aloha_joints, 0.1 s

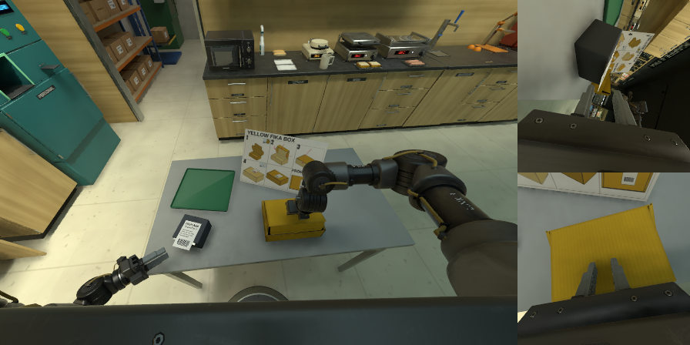R joints 69 27 -99 113 -76 -42 -10, 458 -163 157, 31 2 -95, 7 -100 0, 26. L joints 15 59 -105 72 64 40 -18, 318 367 91, 59 -79 -17, 20 -6 98, 34. Torso joints 922. Base. Camera 127 -1 813, 64 -1 -77, -2 -100 0
[0.258, 1.025, -1.826, 1.263, 1.109, 0.701, -0.321, 0.31, 1.202, 0.463, -1.732, 1.969, -1.335, -0.739, -0.180, 0.23, 0.922, 0.000, 0.000, 0.000]

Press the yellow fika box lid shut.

[0.259, 1.026, -1.826, 1.265, 1.107, 0.700, -0.321, 0.31, 1.206, 0.458, -1.800, 1.964, -1.263, -0.758, -0.199, 0.23, 0.921, 0.000, 0.000, 0.000]
